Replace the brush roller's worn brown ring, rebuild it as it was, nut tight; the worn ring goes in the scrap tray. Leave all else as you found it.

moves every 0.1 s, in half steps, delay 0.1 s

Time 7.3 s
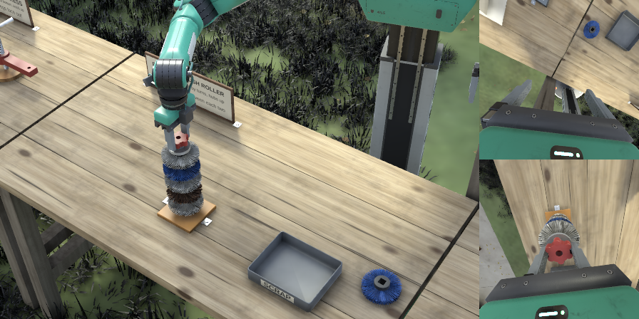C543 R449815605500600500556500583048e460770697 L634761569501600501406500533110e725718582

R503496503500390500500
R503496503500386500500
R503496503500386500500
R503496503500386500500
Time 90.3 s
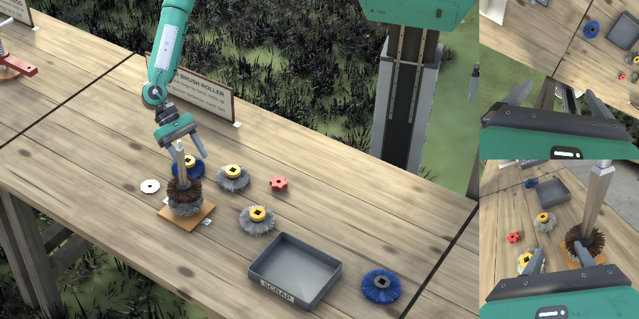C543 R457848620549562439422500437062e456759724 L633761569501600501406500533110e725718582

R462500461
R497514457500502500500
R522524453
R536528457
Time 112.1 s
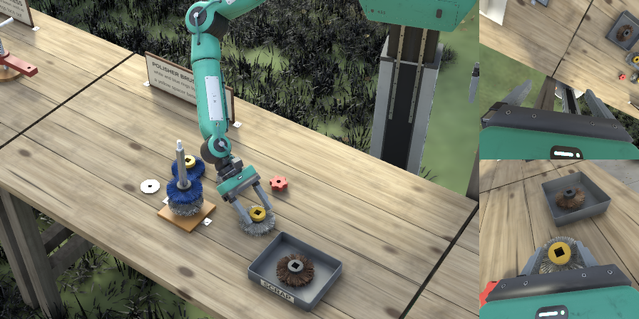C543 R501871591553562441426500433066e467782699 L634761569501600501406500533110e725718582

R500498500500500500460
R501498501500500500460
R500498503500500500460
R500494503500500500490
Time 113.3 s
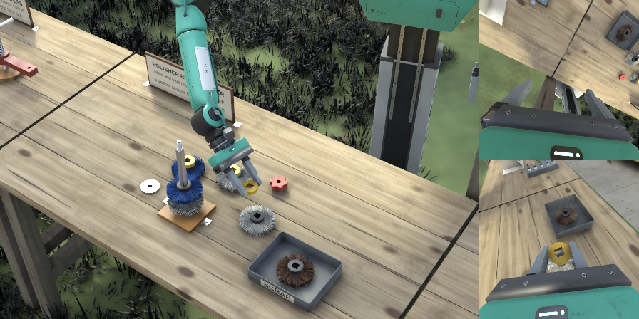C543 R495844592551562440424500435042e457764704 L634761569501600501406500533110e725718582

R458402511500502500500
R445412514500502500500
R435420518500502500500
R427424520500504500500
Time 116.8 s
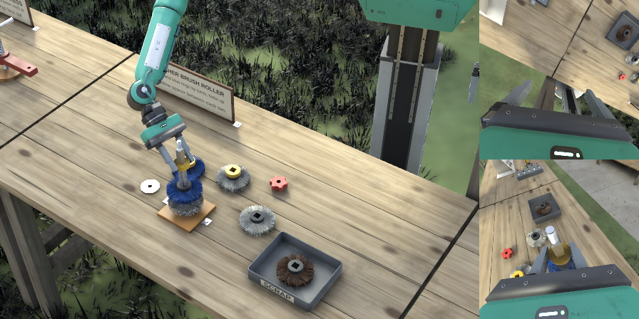C543 R451837603549562439422501438042e454756712 L634761569501600501406500533110e725719582

R501560501
R503532503
R503510503
hold
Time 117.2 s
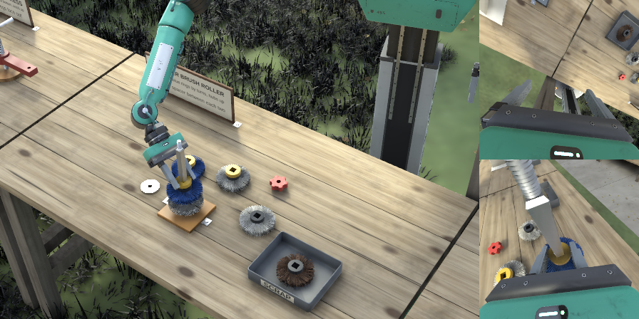C543 R451850603549562439422500438042e457764707 L633761569501600501406500533110e725719582

R501498501
hold
R501498501500500500524
hold
hold
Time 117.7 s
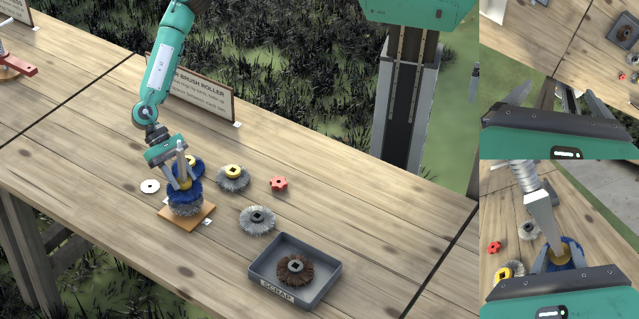C543 R451851603549562439422500438049e457765707 L634761569501600501406500533110e725719582

hold
R501496504
R492492515
R480486529
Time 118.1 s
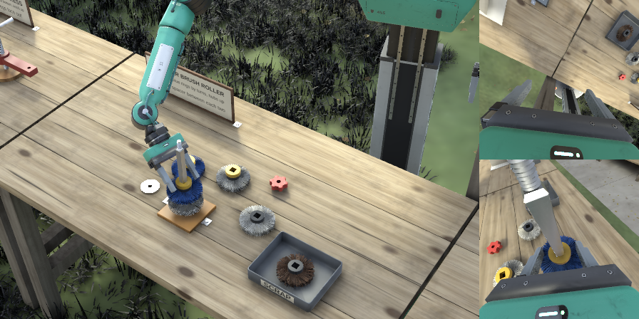C543 R451851603549562439422500438066e457765707 L634761569501600501406500533110e725719582

R472482550
R475480565499500501540
R502482571497500500540
R536488570499500499532
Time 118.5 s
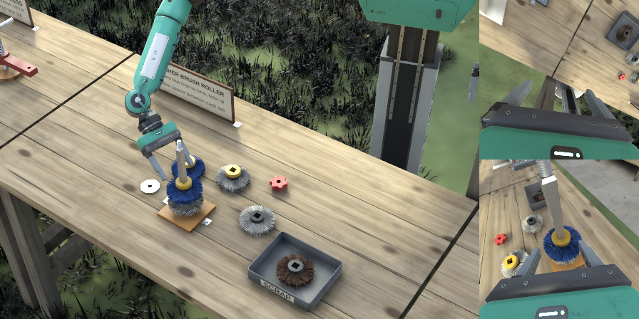C543 R446848614548562438421500438089e455760714 L633761569501600501406500533110e725719582

R565494563
R582496555
R595498533e496466525
R599498508
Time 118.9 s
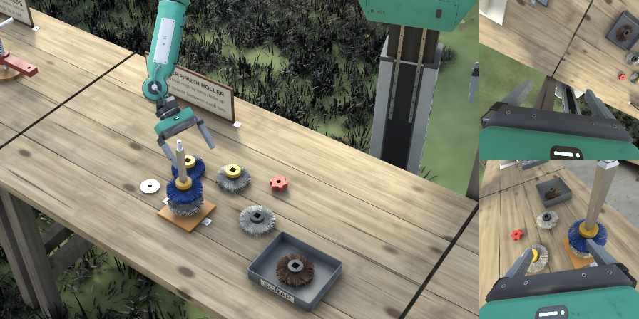C543 R460847627549562438421500438110e454752726 L634761569501600501406500533110e725719582

R600498485
R602500473
R595502462500500500500
R586510455
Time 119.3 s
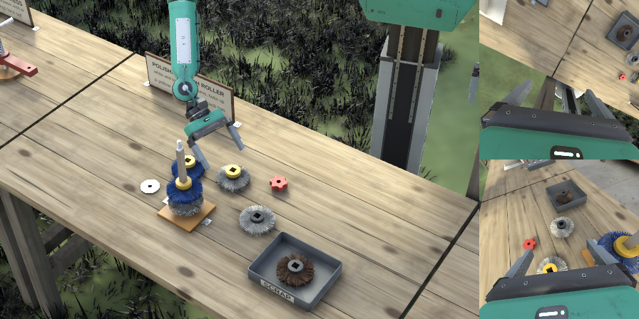C543 R480847623549561438421500438110e454750726 L634761569501600501406500533110e725718582

R564524440
R546540426
R531548418
R527548419
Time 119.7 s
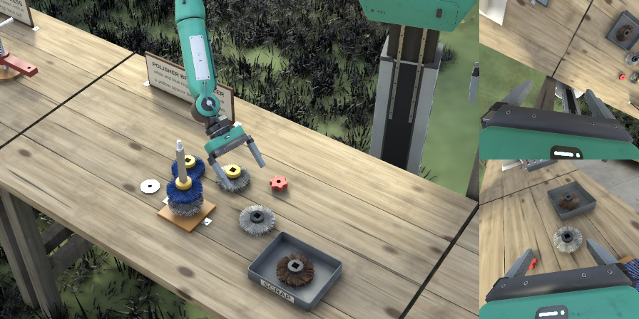C543 R493854609549561438421500438110e456760717 L634761569501600501406500533110e725718582

R520536436
R515522457501502501500
R508510482
hold
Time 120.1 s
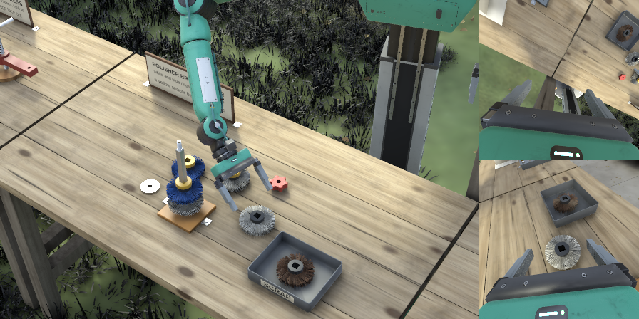C543 R497861596548562438421500439110e459770705 L634761569501600501406500533110e725718582

hold
hold
hold
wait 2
R500500503
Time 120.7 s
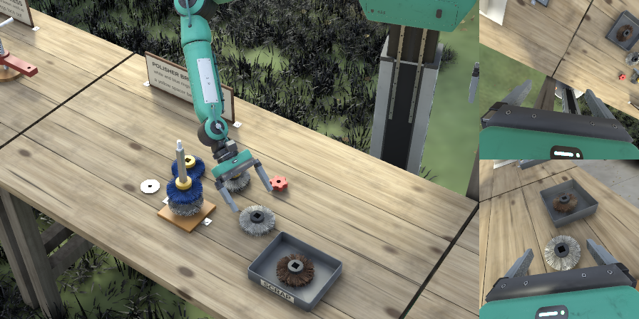C543 R497861596548562438421500439110e459770704 L634761569501600501406500533110e725718582

hold
hold
hold
R507514493
R511534485
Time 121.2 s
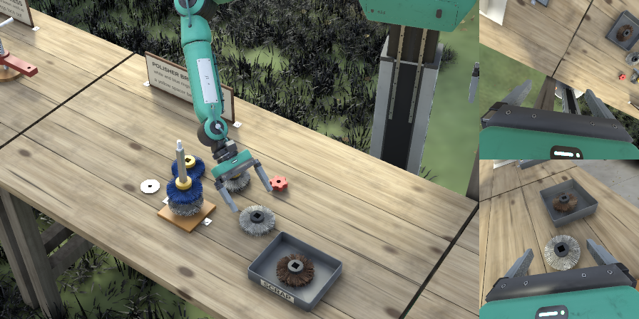C543 R496862596548562438421500439110e460770704 L634761569501600501406500533110e725718582

R517550480e527544467
R517558477e531548466
R514552482497500500500e531544472
R509538492e524534481
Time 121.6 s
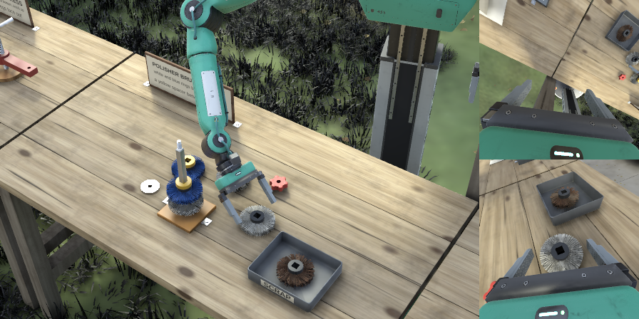C543 R499870593548562438421500439110e464779698 L634761569501600501406500533110e725718582

R504518499e513518491
Re506508495
hold
hold
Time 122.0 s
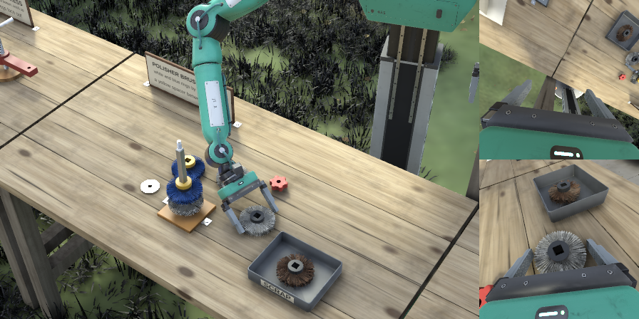C543 R500877591549561438421500439110e468783697 L634761569501600501406500533110e725718582

R500498500500500500460
R500498500500500500460
R501498501500500500460
R500498503500500500490
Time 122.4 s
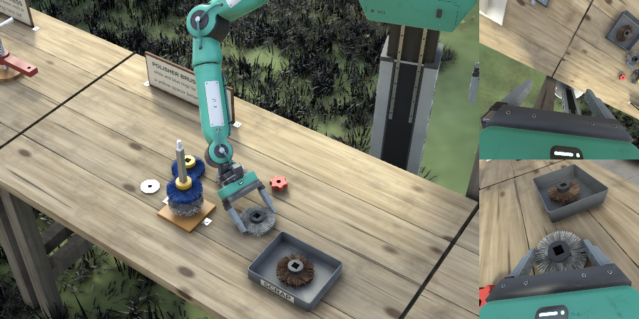C543 R500877591549561438421500439096e468783696 L634761569501600501406500533110e725718582

R500494503500500500490
R501478501501500501490
R501454501
R496422504
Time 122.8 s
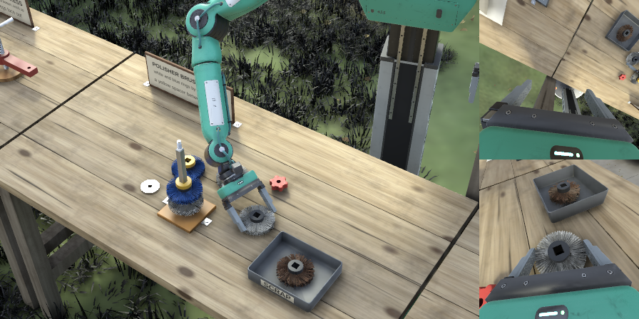C543 R500875591548562438421500439096e467782696 L634761569501600501406500533110e725718582

R490398507
R483386508
R477386507
R473386508
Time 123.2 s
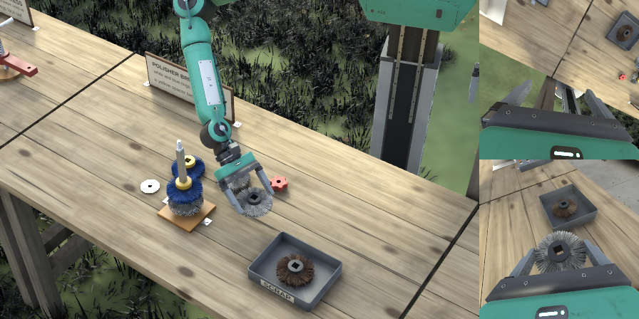C543 R498856591548562438421500439096e458767700 L634761569501600501406500533110e725718582

R471388510
R463392512
R454398515
R440404517e488444535
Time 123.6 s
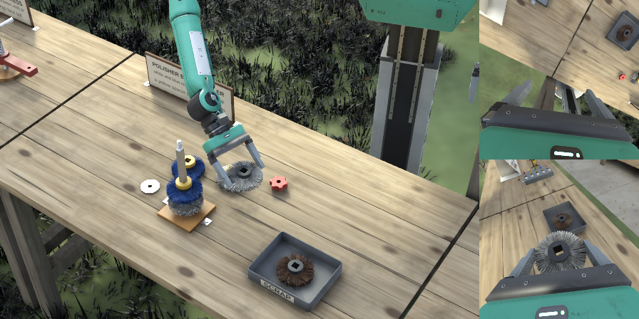C543 R491833593548562438421500439096e452751707 L634761569501600501406500533110e725718582

R433408518
R428410519
R427416520
R423426519
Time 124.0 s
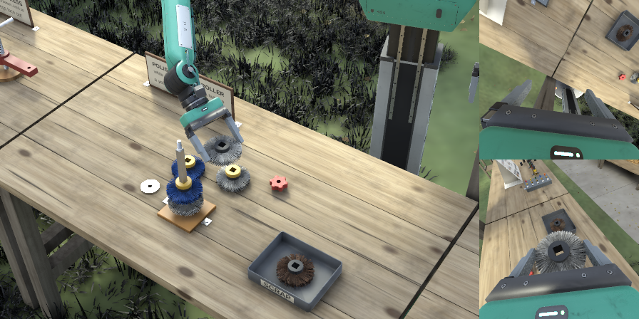C543 R477814596548562438421500439096e450740715 L634761569501600501406500533110e725718582

R420442521
R414472521
R415502520
R443522514
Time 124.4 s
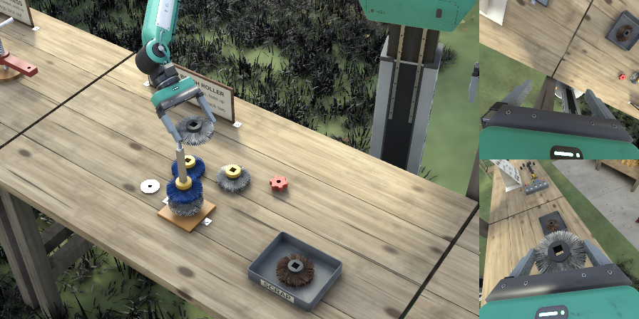C543 R459802601548562438421500439096e451735721 L634761569501600501406500533110e725718582

R471524507
R493516504
hold
hold
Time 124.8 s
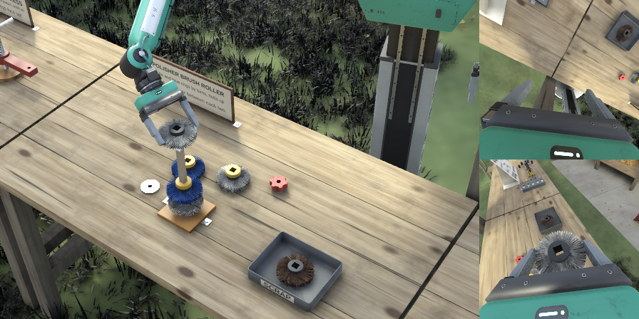C543 R451807602549562438421500438096e451737719 L633761569501600501406500533110e725718582

hold
hold
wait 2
R504496502
hold
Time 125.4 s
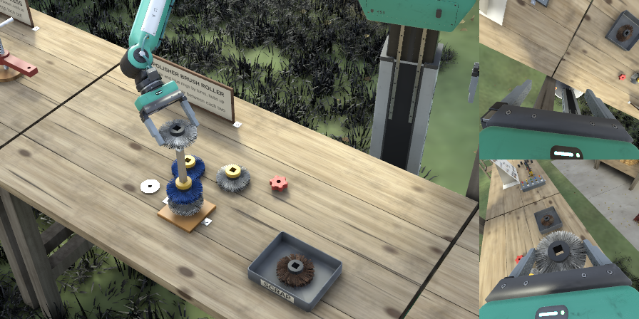C543 R451807602548562438421500439096e451737719 L633761569501600501406500533110e725718582

hold
hold
R504510502
R504526502
R504536502
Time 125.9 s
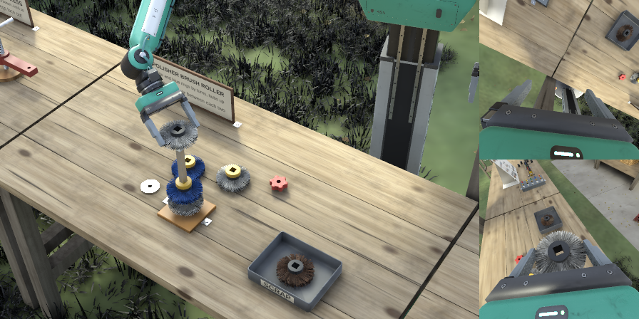C543 R451809603548562438421500439096e451738719 L634761569501600501406500533110e725718582

R501540501
R501540501
R503542503
R503540500
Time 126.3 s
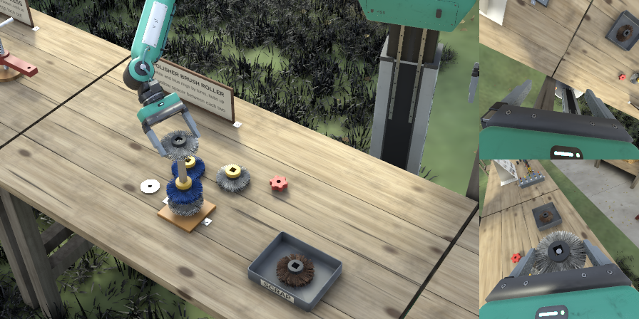C543 R451818603548562438421500439096e451741717 L633761569501600501406500533110e725718582

R503544500e501518477
R501556501
R503570500
R504586502
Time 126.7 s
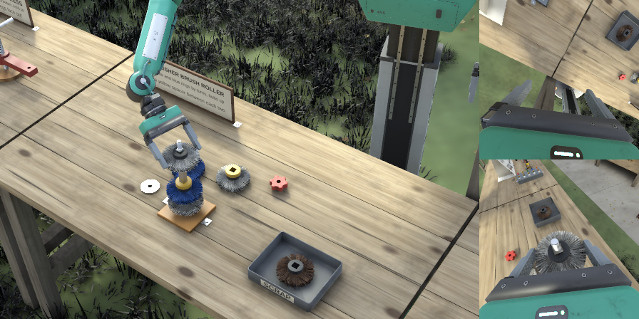C543 R451829603548562438421500439096e451745713 L634761569501600501406500533110e725719582

R504588502
R504568502
R504538502
R504514502
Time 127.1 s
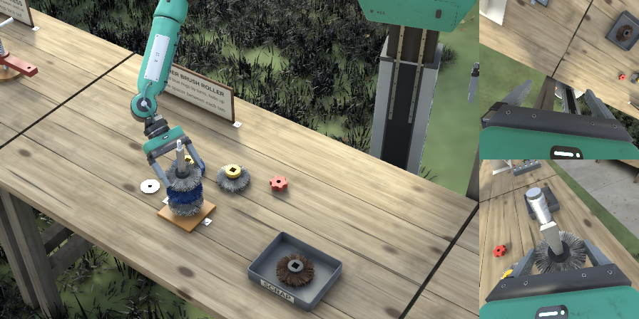C543 R451845603548562438421500438096e453755707 L633761569501600501406500533110e725719582

hold
hold
hold
R501498501
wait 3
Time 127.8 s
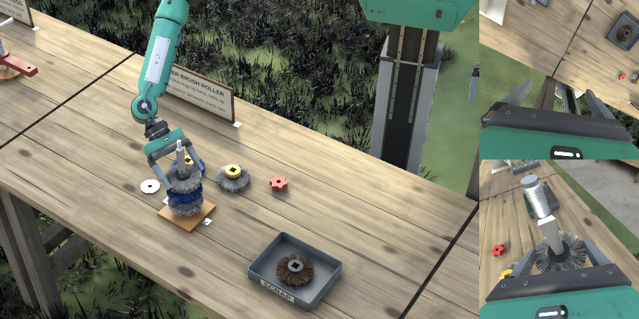C543 R451846603548562438421500439096e454757706 L634761569501600501406500533110e725719582

hold
hold
hold
hold
R501498501500500500514
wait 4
R497494511
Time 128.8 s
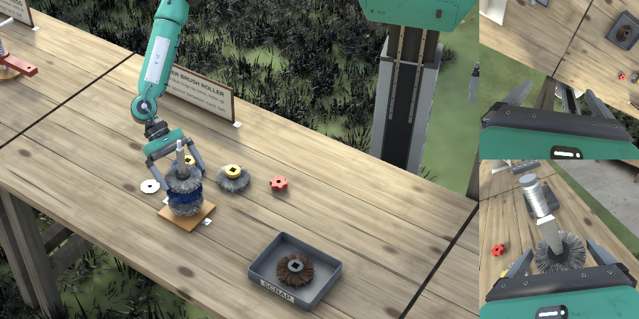C543 R451846603548562438421500438110e454757706 L634761569501600501406500533110e725719582

R485490525
R469484549
R458478573
R468480593500498500500
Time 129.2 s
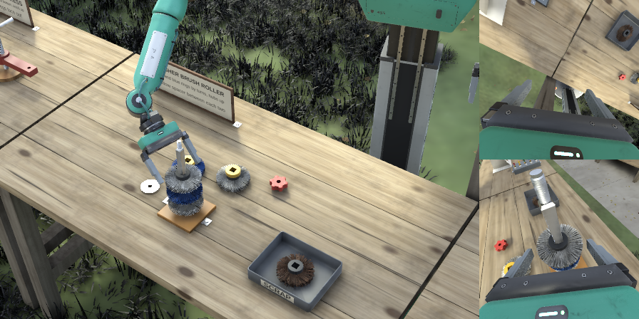C543 R448845608548562438421500439110e453755710 L634761569501600501406500533110e725719582

R490488603500496500460
R509506602500494500460
R516528599500494500460
R518552589500494500481
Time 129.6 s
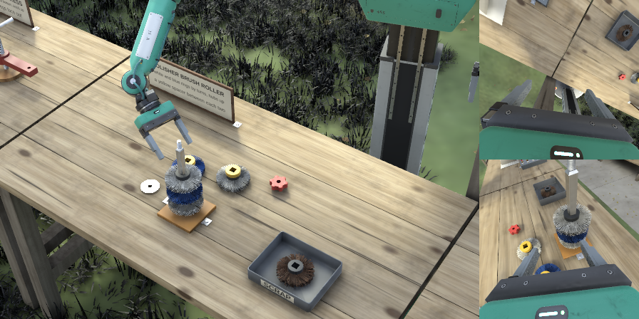C543 R444844631550562440423500436075e453747722 L634761569501600501406500533110e725719582

R516568580500494500500
R512566567
R509550551500498500500
R507526529500498500500
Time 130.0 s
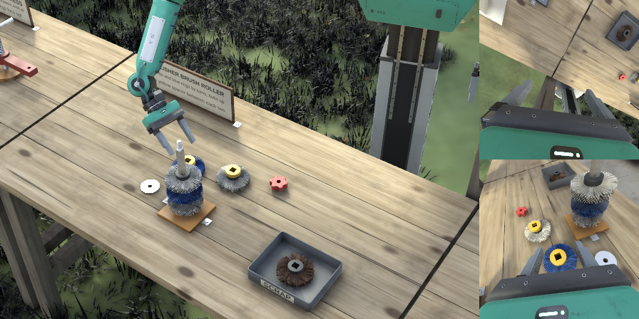C543 R447857647552562441425500434066e454750726 L633761569501600501406500533110e725719582

R505508512
hold
hold
R501500499
